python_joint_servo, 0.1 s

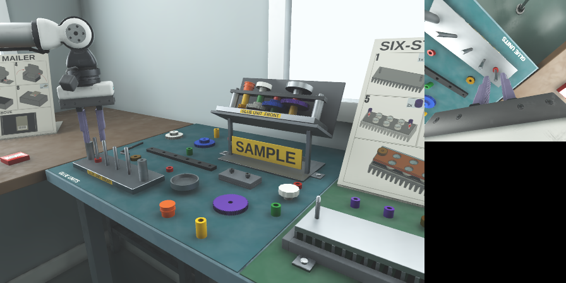R joints -83 92 89 125 88 89 94, 612 139 77, 0 0 -100, -70 71 0, 23. Torso joints 631. Base. Camera 165 -443 269, 82 49 -30, 50 -87 -4
arm.servo_j([-1.447, 1.611, 1.561, 2.174, 1.533, 1.552, 1.636])
arm.gripper.move(0.023)
torso.move(0.631)
base.move(0.000, 0.000, 0.000)

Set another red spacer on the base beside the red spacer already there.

arm.servo_j([-1.376, 1.652, 1.496, 2.169, 1.460, 1.583, 1.567])
arm.gripper.move(0.030)
